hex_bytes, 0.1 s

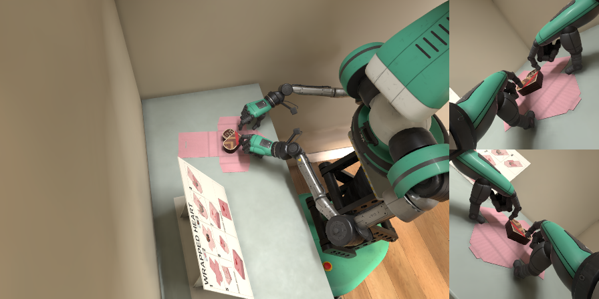R 96 1237 971, -43 87 -26, -74 -50 -45, 41, tips 17 9 116, 15 85 118, 6 44 74, -10 40 66, -21 39 59. L 97 1237 868, -45 87 21, 79 49 -37, 41, tips 17 -8 117, 15 -85 118, 6 -44 75, -10 -40 66, -21 -39 59. Base. Camera 1263, 0 82 57, 100 0 0

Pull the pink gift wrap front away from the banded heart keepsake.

80380B7FE7F07F480C9138008008008008008008008008008008008008008008008008008008008008008B7800800800800800800800800800800800800800800800800800800
